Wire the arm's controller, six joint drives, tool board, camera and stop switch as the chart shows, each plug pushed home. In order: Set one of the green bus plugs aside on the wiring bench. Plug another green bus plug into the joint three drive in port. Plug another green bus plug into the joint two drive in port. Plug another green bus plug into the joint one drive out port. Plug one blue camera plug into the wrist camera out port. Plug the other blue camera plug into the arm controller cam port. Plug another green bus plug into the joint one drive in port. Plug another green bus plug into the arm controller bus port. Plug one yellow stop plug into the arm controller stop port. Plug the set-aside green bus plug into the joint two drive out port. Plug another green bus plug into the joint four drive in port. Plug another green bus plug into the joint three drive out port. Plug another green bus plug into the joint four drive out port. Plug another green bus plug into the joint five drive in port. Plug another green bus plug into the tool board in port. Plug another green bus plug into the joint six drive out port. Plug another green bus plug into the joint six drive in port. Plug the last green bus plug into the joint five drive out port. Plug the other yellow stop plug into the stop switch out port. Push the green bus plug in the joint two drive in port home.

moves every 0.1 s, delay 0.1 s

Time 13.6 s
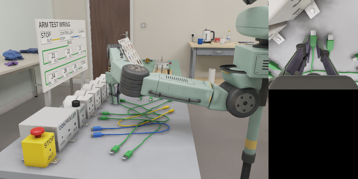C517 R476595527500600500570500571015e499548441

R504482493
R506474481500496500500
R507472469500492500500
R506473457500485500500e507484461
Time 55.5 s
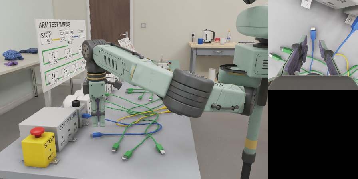C517 R468585440500600500484500599030e530539376

R500525500e501510496
R501522500
R501516500
R500508500
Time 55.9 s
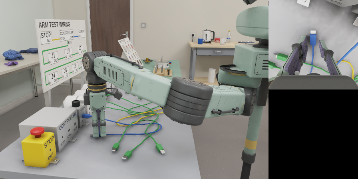C517 R468594440500600500484500599030e530543375

hold
hold
R500500500500500500470
hold
hold
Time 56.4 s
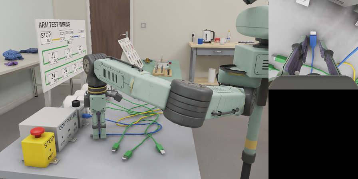C517 R468595440500600500484500599026e530545375

hold
hold
hold
hold
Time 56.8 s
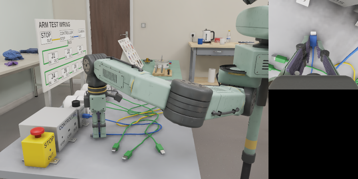C517 R468595440500600500484500599015e530545375

hold
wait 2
R499492498
R496484495500503500500
R488479485500512500500
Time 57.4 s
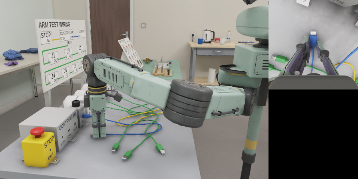C517 R468595439500600500484500599015e530544375

R480482477500521500500e500496501
R475489477500521500500
R474495484499515501500
R478500493499508501500
